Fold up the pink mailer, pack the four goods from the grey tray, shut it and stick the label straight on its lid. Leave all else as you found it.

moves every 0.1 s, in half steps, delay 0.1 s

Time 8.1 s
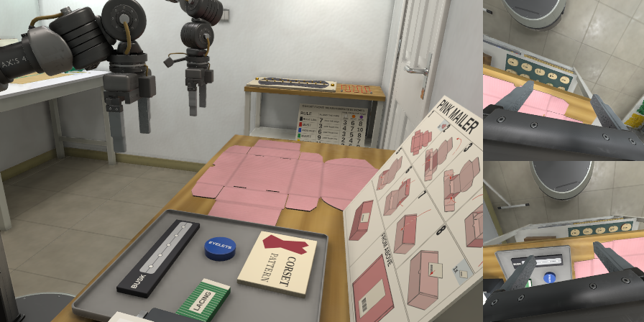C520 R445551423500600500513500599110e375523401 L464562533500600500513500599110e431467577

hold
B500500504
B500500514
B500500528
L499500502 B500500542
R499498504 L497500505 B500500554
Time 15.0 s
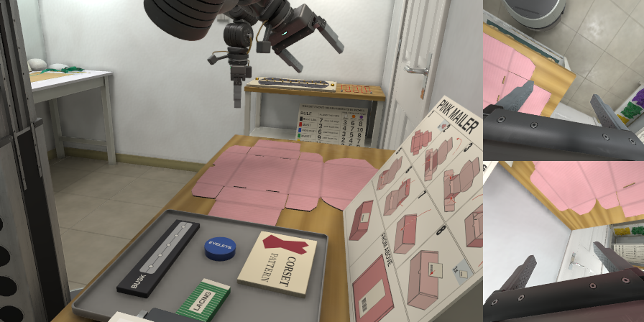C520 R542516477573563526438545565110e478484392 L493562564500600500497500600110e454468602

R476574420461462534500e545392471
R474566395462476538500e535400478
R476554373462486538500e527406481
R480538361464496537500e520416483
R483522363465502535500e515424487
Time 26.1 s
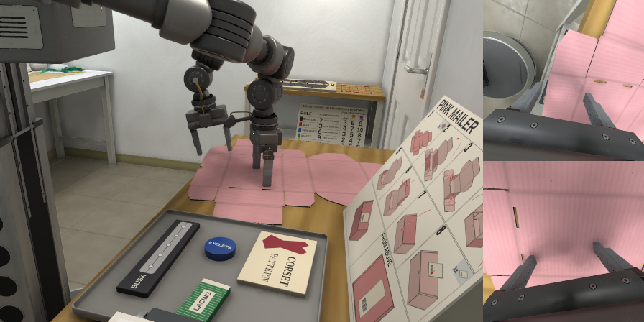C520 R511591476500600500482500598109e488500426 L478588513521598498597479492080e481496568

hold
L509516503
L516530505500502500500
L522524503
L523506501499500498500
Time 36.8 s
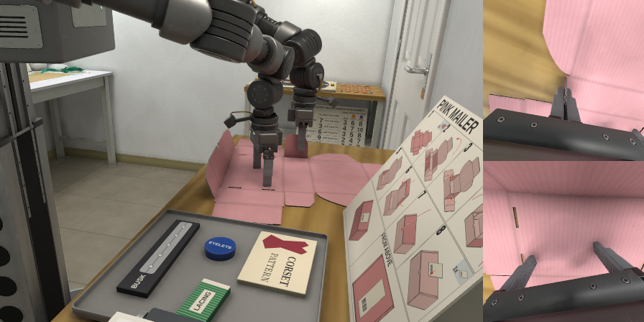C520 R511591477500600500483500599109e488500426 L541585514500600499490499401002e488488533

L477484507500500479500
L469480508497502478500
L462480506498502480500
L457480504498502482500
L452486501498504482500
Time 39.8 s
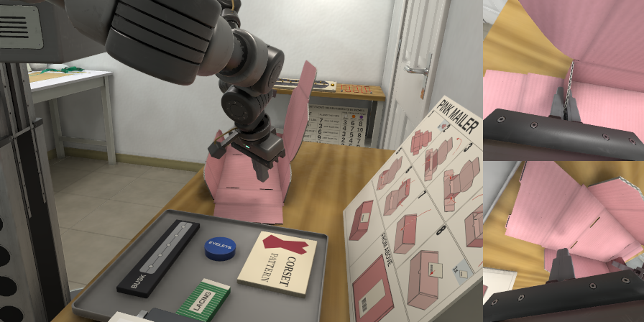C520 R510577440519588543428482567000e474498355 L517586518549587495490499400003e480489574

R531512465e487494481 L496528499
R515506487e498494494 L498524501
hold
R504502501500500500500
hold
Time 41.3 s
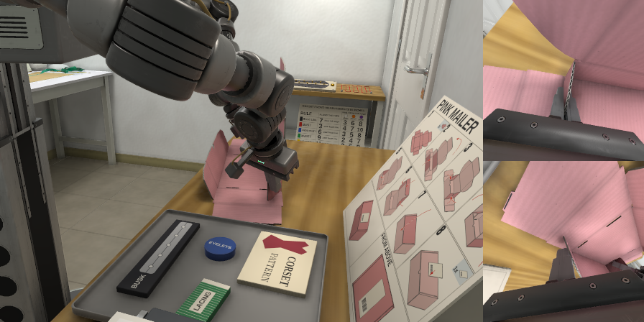C520 R515583443524586546421489560000e475503358 L516589517560580494490501401002e478494576

R471514573478506478500
R491514576478506478500
R508514577481506481500
R519514578484506484500
R534512560489504487500e522508586
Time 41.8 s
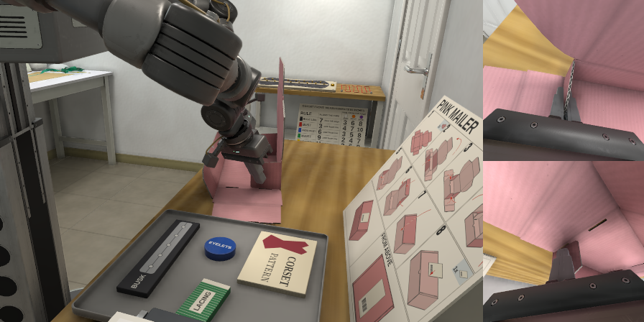C520 R509584455540586531424512564000e482507376 L516588518562578495490501400002e477495577

R548504539494502489500e516496556
R557500526498500492500e512492536
R544500517
R516500505
R471500482504496505500
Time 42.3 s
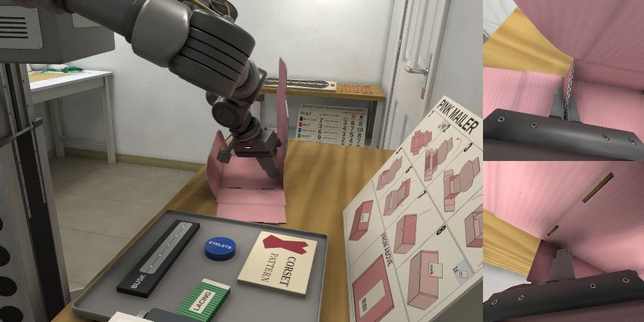C520 R519586468549584524428524565000e486508390 L516588518563578496492501400002e477495577

R436500453505490509500
R439498421508482510500
R458494402511474509500e455478361
R456490405512470505500e444474360
R439486421508470499500
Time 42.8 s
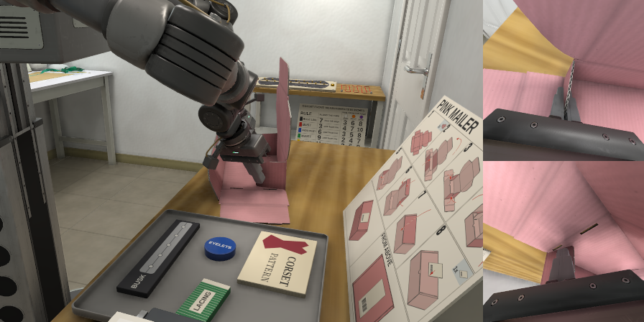C520 R508585455541585533420517557000e480507370 L516588518563577495492501400002e477495577

R422488435505470496500
R418490441504472492500
R414494444503474491500
R413498453501474489500
R408502477496474489500
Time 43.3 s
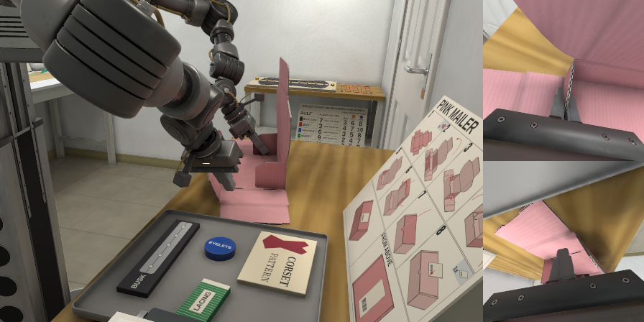C520 R489582437535581546409519537000e463504344 L516588518563577495492501400002e477495577

R413506505491476486500e465526484
R455510538487478485500e516528530
R508512558484478489500e564516567
R548502550479478494500
R562490530477480501500
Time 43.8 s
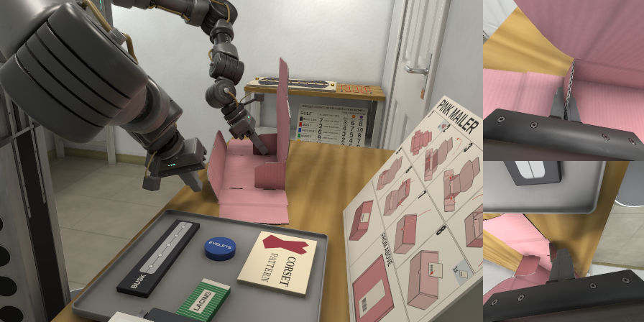C520 R475583440535581547406531516000e459509343 L516588518563577495491501400002e477495577

R566484523476484510500
R561486533476490516500
R556490555475494521500
R544498572478496524500
R526506574483498525500
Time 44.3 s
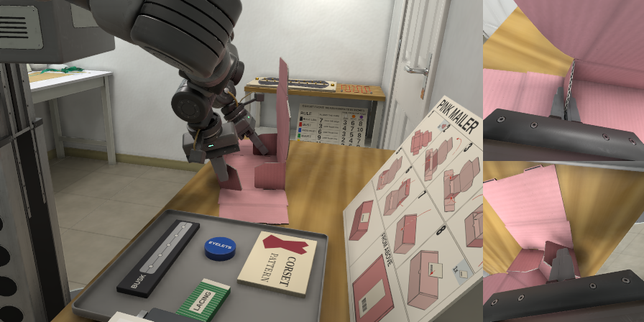C520 R489580449523591534403525498000e482496367 L516588518563577495491501400002e477495577

R508512565488500523500
R490516560493500517500e519502578
R479518557497500511500e511510566
R481514538500500506500e504510539
R495506512
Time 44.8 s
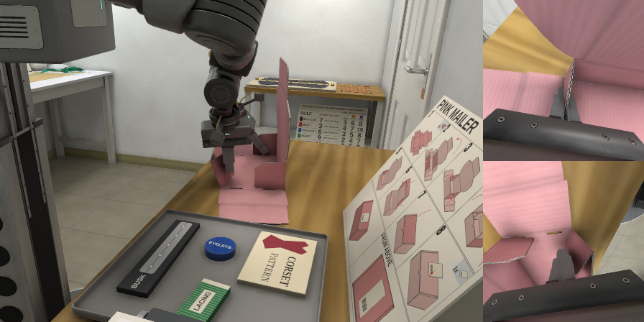C520 R490582464508596525401509495000e490494391 L516588518563577495491501400002e477495577

R519492473504500499500
R531482446505502496500
R522478419510504499500
R504480408513506502540 L499520498501504504500
R483480402512506505540e455488374 L499516498499504511500
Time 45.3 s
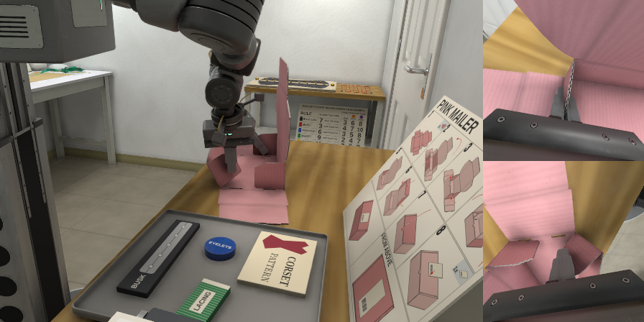C520 R492580458508596529400509497000e489492381 L516588518563577495491501400002e477495577

R469476405510506505540e450480384 L499510498496504520500
R464472409508506506540 L500504500492504528500
R466474408509506508540 L498500501488502527500
R475484403509504508540 L498500501485502518500
R484494400509502508540 L498498501484500509500
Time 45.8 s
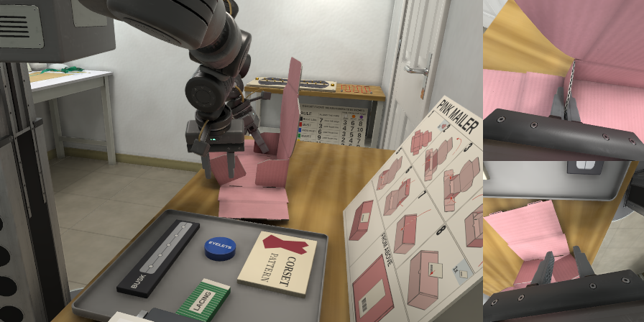C520 R486574437507593536400506502037e475488351 L516588518554584492490497401002e478491578

R495508401508500506540
R504524410506500506530
R507558443e467516475
R505580477
R502564499
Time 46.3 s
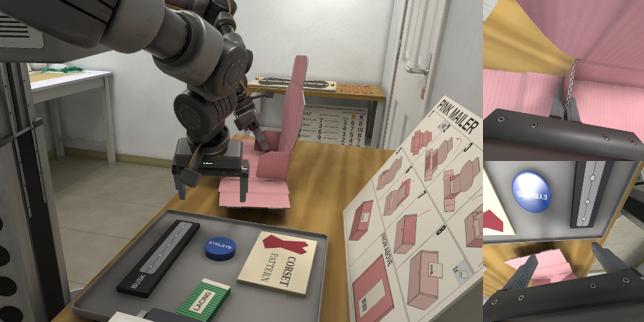C520 R484578412502591542400500504103e458488333 L517586518550586486489490401002e476490581

L496506499494500502500
hold
hold
hold
R518502511500496500500
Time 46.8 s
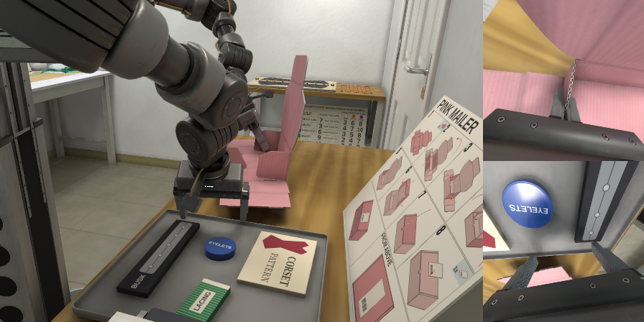C520 R484586412501591542400500504103e459492335 L517586518550585486489490401002e476490582

R531502519500492500500
R527500525502494499500
R512496523504498499500
R500488521 L497508497499500503500
R499478521 L496510495503500501500
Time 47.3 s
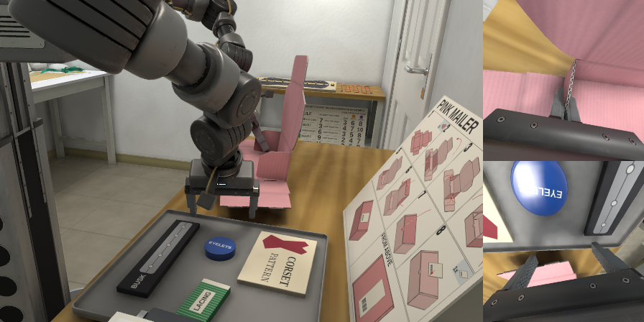C520 R488586416500590543400500501103e462493338 L517586518550585486489490401002e476490582

R500472525498498501500 L498514492505500503500
R504470530497498499500 L498514492506502500500
R501470535496498493500 L498516492505502496500
R500472538496498487503 L496522493508502491500
R499478536494498481500 L496524493505502488500
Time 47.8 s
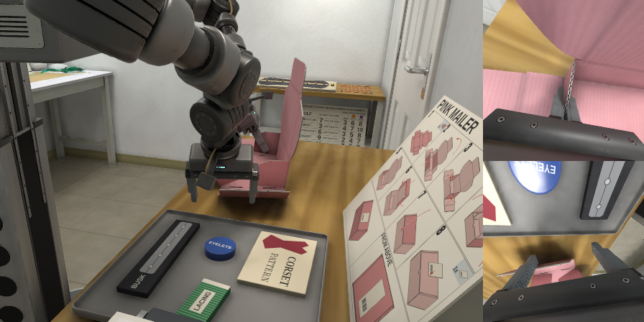C520 R488579421502591542400502501103e465490341 L516587518552585493490498401002e478491577

R502486531494500481500e519498519 L496524495503502489500
R502492531493500479500e523498524 L497524497501502491500
R502492533493500479500 L497522497503502495500
R500490544490500476500
R498488559487502473500
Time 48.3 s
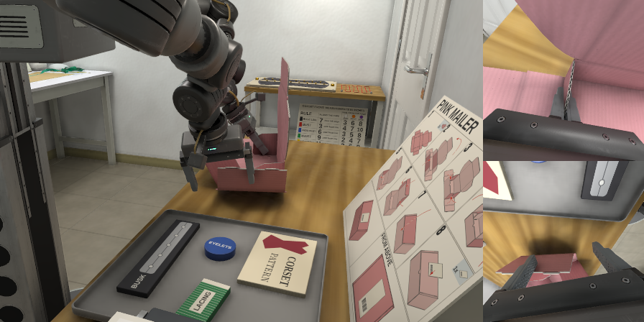C520 R488575429518591536402519501106e470490346 L516588518562579495491501400002e477495576

R496490573484504476500
R497492575483504480500
R498494553488502489500
R502496525
R503500503497500499500 L498522501502502499500
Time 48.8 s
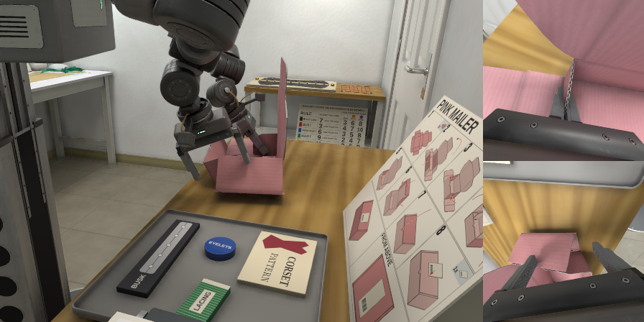C520 R487573444535590525407536501106e486490371 L516588518562578495491501400002e477495576

hold
hold
hold
hold
hold
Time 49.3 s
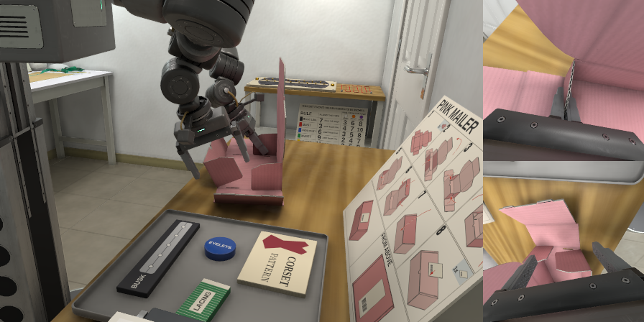C520 R487573444536590524407537501106e487489374 L516588518563577495490501400002e477495577

R506502500
hold
hold
R503502501
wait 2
R492502532493508498500
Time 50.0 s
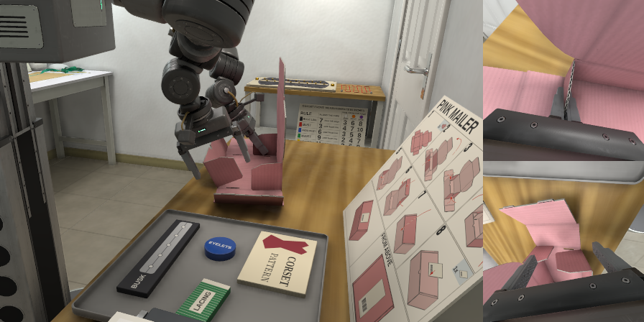C520 R487573444536590524407537500106e487489373 L516588518563577495490501400002e477495577

R483500562486514496500e551456694
R487496578482514495500e543432728
R501496567480510496483e518420698
R517498547484508495500e500436643
R530498528487506494468e492448597
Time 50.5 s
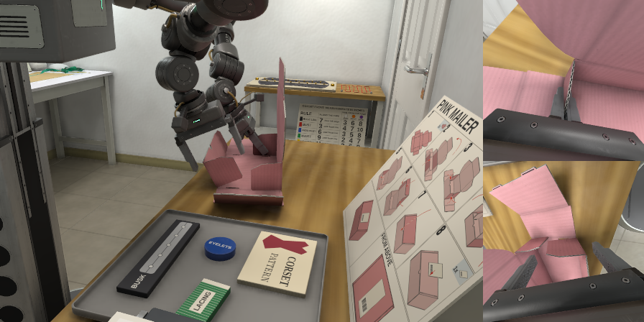C520 R484572457540591511408540504106e494479410 L516588517563577494490501400002e477495576

R535498522491504492500e490472560
R536498526492502494481e493484542
R523502532492502502500
R514506537493504511497
R508512537494504521500
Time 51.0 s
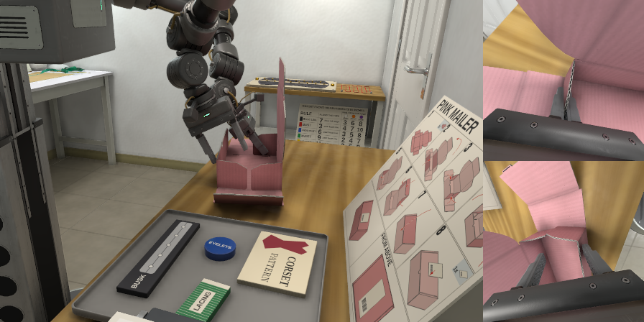C520 R491572464544590502410544504071e492472427 L516588517563577494490501400002e477495577

R505518534496502527500
R504522526499500530500
R504524518503500528500
R503516510502500518500
R504508505
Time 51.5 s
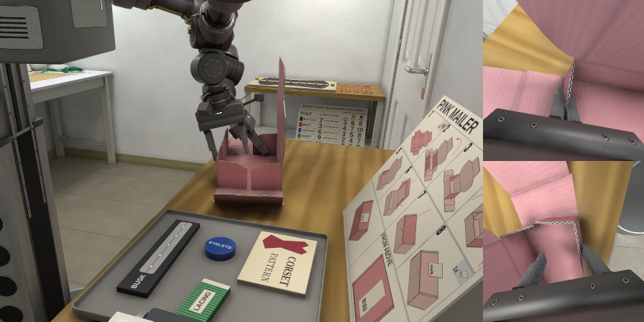C520 R491576471524597499403524504068e492474425 L516588517563577494490501400002e477495577

hold
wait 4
R504504499
hold
hold
hold
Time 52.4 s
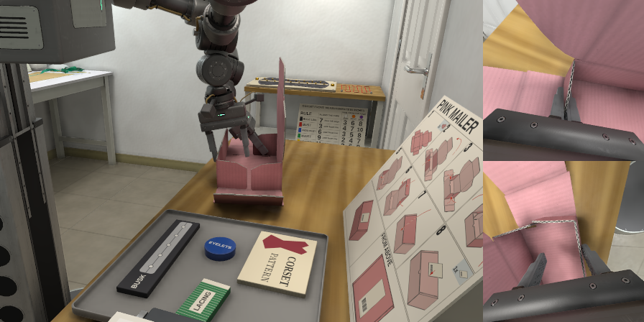C520 R491577471521598499402521504068e493475424 L516588517563577494490501400002e477495577

R495470491499500504472
R489440478500494506500e505448471
R497434453504472499500e509436430
R513450431510446491500e508450388
R526462414510434486500
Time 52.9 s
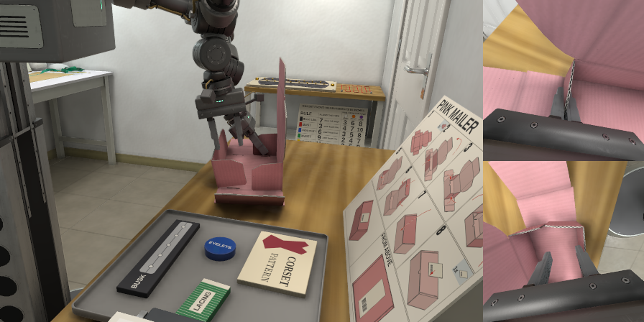C520 R490567465521598503402521493040e494467418 L516588517563577494490501400002e477495577

R532466410511430484500
R528476413511430482500
R525486416510430480500
R523500423508432472500
R519510431508436466500e430546342
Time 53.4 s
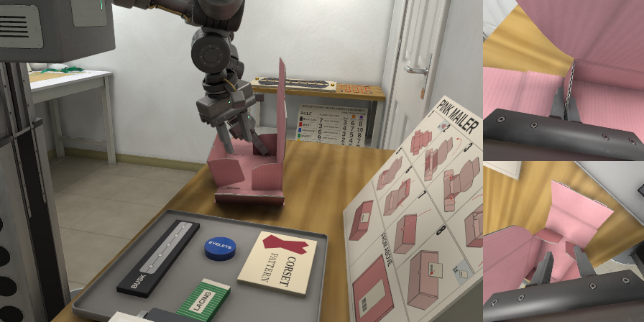C520 R496560443527592527427538443040e489464376 L516588517563577494490501400002e477495577

R517522436507436464500e414558353
R517528436507436462500
R517534436507438462500
R516532434506438460500 L498520501503502503500
R514532441506436460500 L500518500502502508500
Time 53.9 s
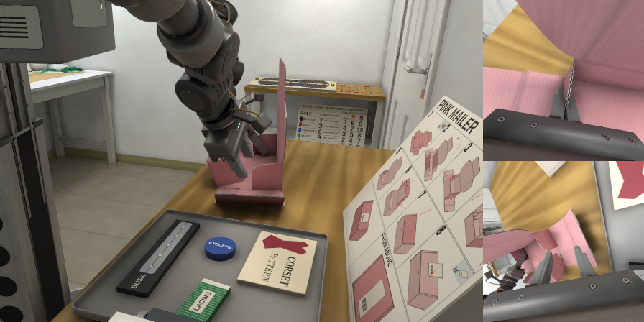C520 R500565427534580549481557420040e468478340 L516588517563577494490501400002e477495577

R512536452507440462500 L500516500502502514500
R510548484505460475500 L500516500502502520500
R507558515503482489482e517534520 L501514502503502522500
R505552534e531532532 L498514501502502520500
R505538534e526526527 L499514503502502518500
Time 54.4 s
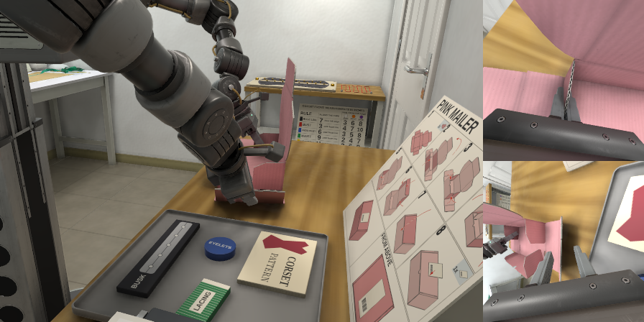C520 R502576421531571563521560423040e457487332 L516588517556583495490500400002e478494576

R502530531e518526522
R504526524 L498518501501500510500
R503518516 L498518501502500508500
R502508508
hold
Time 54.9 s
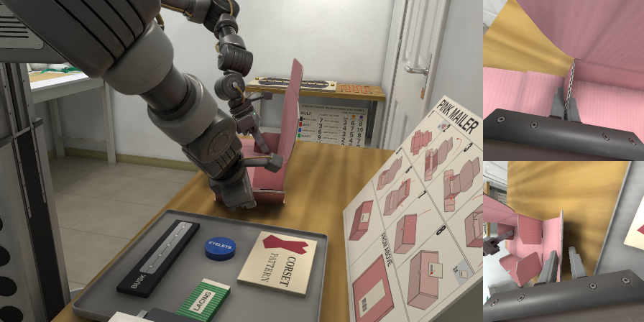C520 R502582427531571563521560423022e462493338 L516587517552585495490500400002e479492575

hold
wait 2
R502486506500498500478
R503474510503498501500
R502476508
hold
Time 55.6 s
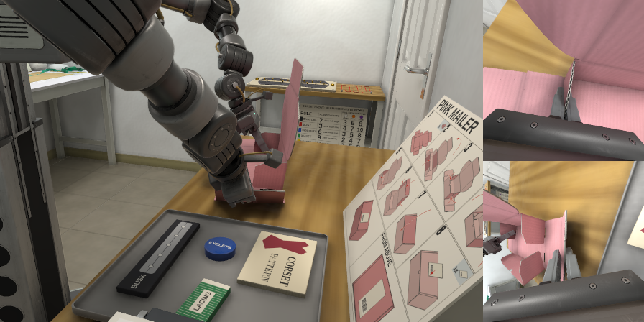C520 R502579428531570564522560423008e462492338 L516587517552585495490500400002e479492575

hold
R501498502497498499500
R501482510485502499500
R502462520472508499500
R504450532463510497500
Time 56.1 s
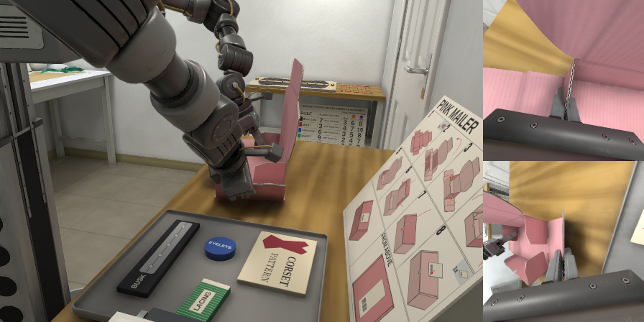C520 R502577429531573561518558421006e463490338 L516587517552585495490500400002e479492575

R505448541463510495500e582430585
R505450549463510495500 L497518505
R507456553462510493500
R507462559462510493500
R508466563462510493500
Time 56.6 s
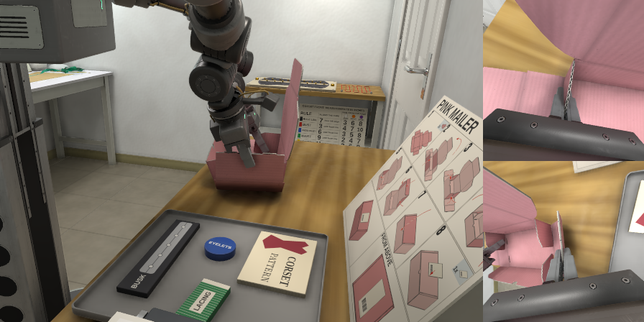C520 R502566437533589530505530405004e484471363 L516587517552585495490500401002e479492575

R507472565462510493500
R507478567460510492500
R507486565462510493500 L497520505502500499500
R507492561467510494500 L497522505501500491500
R505496541479508494500 L497524505501500489500
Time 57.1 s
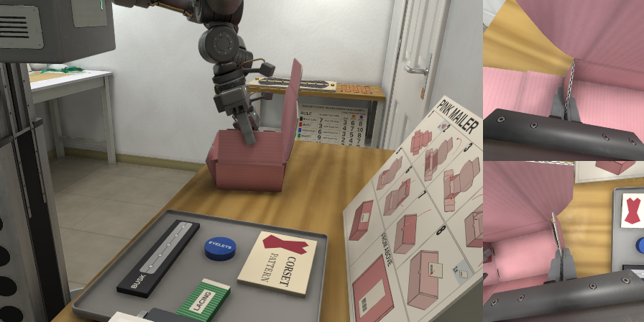C520 R503559452535594495495496400002e493457410 L516588517553585494490500401002e479492575

L497524503501500489500
R506500504498504494500 L497522503504500492500
Re497498516 L497522503503500497500
L497520505504500501500
hold
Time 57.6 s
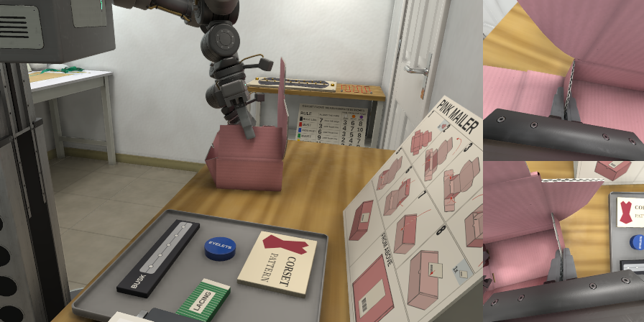C520 R502559457534593485493486401002e492457423 L516588517563578493490500401002e477496578

hold
R507508464523496494500
R507514430544488494500
R501526411555482495500e495540245
R497534419552480498530e462560247 Le501504497
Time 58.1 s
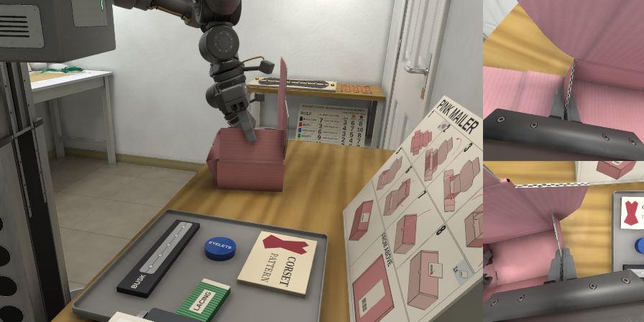C520 R503559454536593493495495400002e493458406 L516589517563578494490500400002e477496577

R498526448537482498500e454554307
R500512479
R500502500
hold
hold
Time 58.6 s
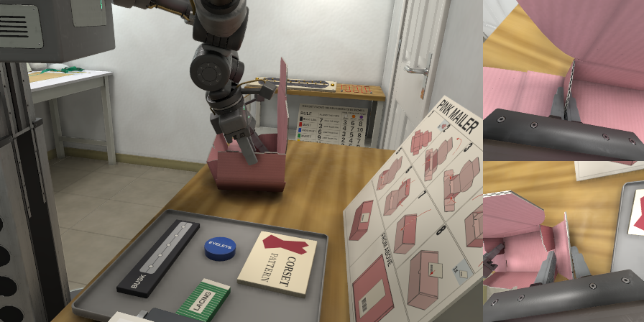C520 R503564440538589526506525403032e487467370 L516589517563578495490501400002e477495577

R502500499
R501472491
R501436479501500502518
R495438458513524513500
R483474436529556531540e449486409
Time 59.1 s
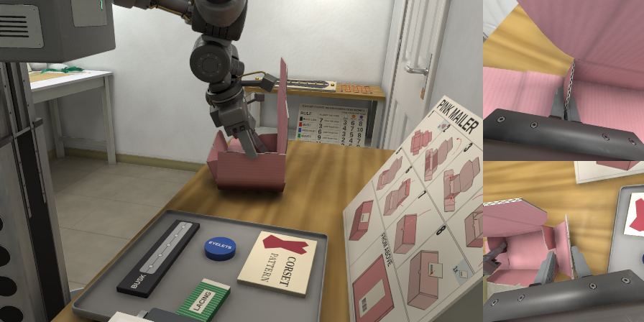C520 R502561438537589526506525403032e486462367 L516589517563578494490501400002e477495577

R476510432533570538531e447514408
R475524443531566536500e452524423
R474526458525558532500e460526442
R473526463523554531522e462528449
R463540476524568536500e474534464
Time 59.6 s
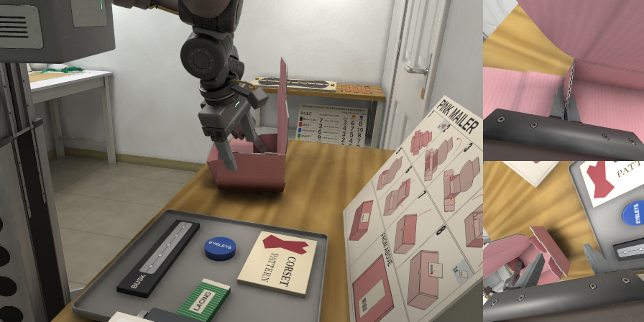C520 R497558424527591532452541423075e474463348 L516589517563578494490501400002e477495577

R453558497528588546516
R456568533526602548500
R469572567523602545500
R487548582513574521500e561546585
R498518578498540494500
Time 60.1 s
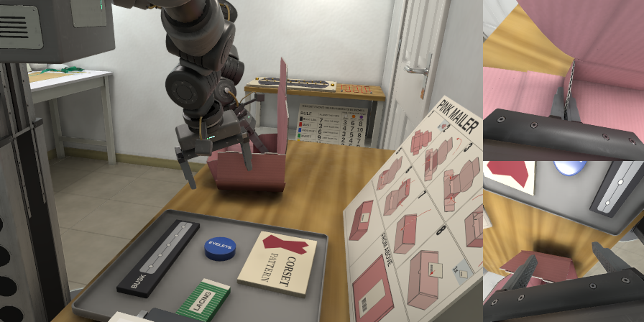C520 R486571426519592535404525488105e474476348 L516589517563578494490501400002e477495577

R503494575487514479500
R503492573483506480500
R503494556486502488500
hold
R506500504
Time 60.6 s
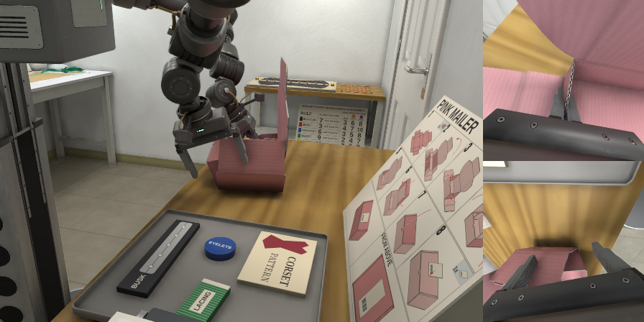C520 R486573444534591524406534504105e491476380 L516589517563578494490501400002e477496577

hold
hold
hold
hold
R501500504
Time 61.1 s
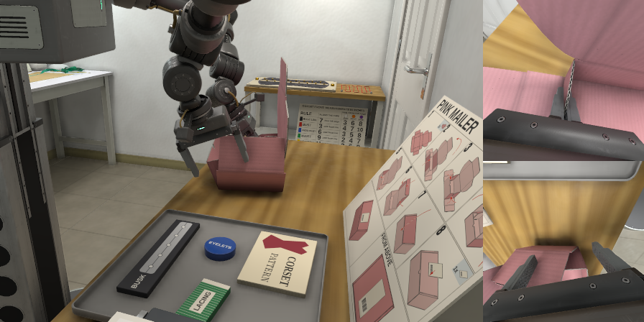C520 R486572445534591523406534504105e491475382 L516589517563578494490501400002e477496577

hold
R501500504
hold
hold
R502500527492502496500
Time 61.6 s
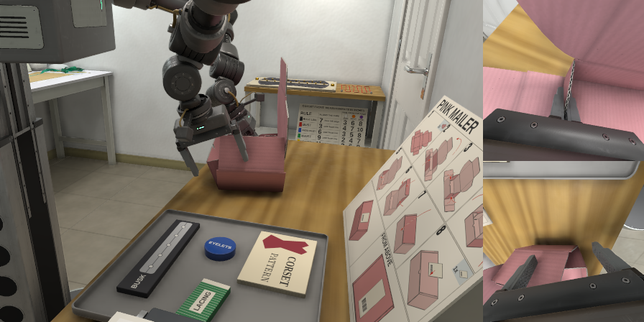C520 R486572445534591523406534504105e491475383 L516589517563578494490501400002e477496577

R501500554485506492500
R502500571481506494500
R505500566480508496484e498476661
R515498548484506495500e492478618
R526498534487504494469
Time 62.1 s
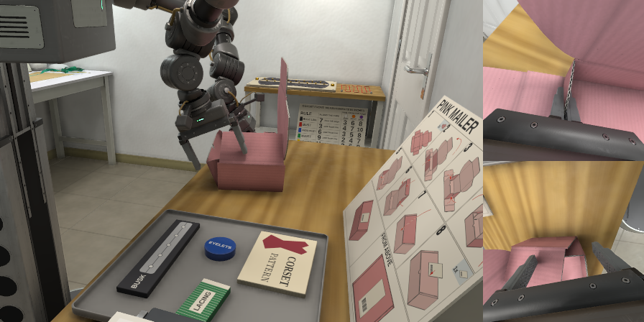C520 R486572456538592511408538504105e494471412 L516589517563578494490501400002e477496577

R530498528492502490500
R529502531494502489486
R520504536493502498500
R514506542493502511497
R510512543494502521500
